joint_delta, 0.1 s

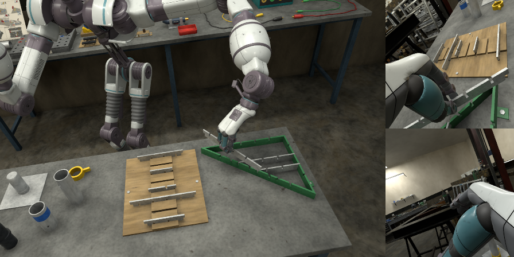R joints 69 7 -15 133 26 -86 69, 659 30 487, 39 83 -41, 90 -23 38, 119, tips 21 -14 152, 30 130 154, 6 130 155. L joints 84 112 -87 89 145 -47 -74, 396 805 95, 5 -3 -100, -91 40 -5, 0, tips 22 -47 153, 34 -67 155, 9 -67 155. Torso joints 471. Base. Camera 1122 1021 890, -66 -32 -68, -37 92 -8

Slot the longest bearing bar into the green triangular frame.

Rt500500500 L483527494522500570569500t502483494i498508497m499508496 B500500500
